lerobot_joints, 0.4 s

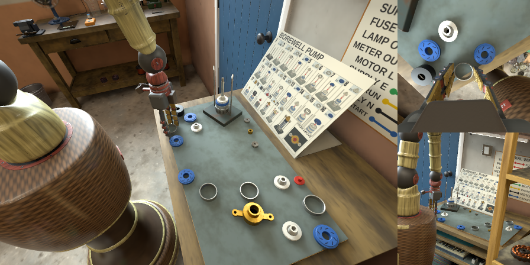R joints 5 9 43 114 0 13 45, 410 -32 36, 1 0 -100, -77 -64 0, 52. Torso joints 299. Base. Camera 218 -561 555, 36 59 -72, 81 -58 -8
{"j1.pos": 4.9, "j2.pos": 9.0, "j3.pos": 43.1, "j4.pos": 114.1, "j5.pos": 0.0, "j6.pos": 13.3, "j7.pos": 45.3, "grip.pos": 39, "t1.pos": 299.4, "forward.pos": 0.0, "left.pos": 0.0, "turn_left.pos": 0.0}

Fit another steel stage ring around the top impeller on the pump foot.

{"j1.pos": 4.8, "j2.pos": 7.8, "j3.pos": 42.5, "j4.pos": 114.8, "j5.pos": 0.0, "j6.pos": 14.4, "j7.pos": 45.3, "grip.pos": 37, "t1.pos": 299.4, "forward.pos": 0.0, "left.pos": 0.0, "turn_left.pos": 0.0}
